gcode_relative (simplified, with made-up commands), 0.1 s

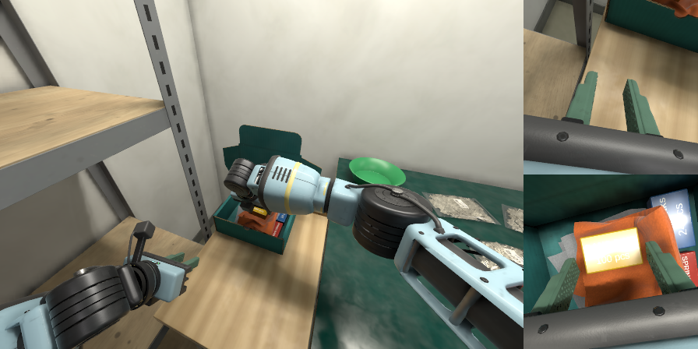R 671 -60 55, 36 -22 -91, -51 -86 1, 74. L 480 129 101, 65 -30 -70, -42 -91 0, 30. Base. Head -8 36. Camera 217 -12 525, 80 -11 -59, -14 -99 0

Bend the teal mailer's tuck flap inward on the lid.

T1 G91 G1 X-3.3 Y0.9 Z9.0
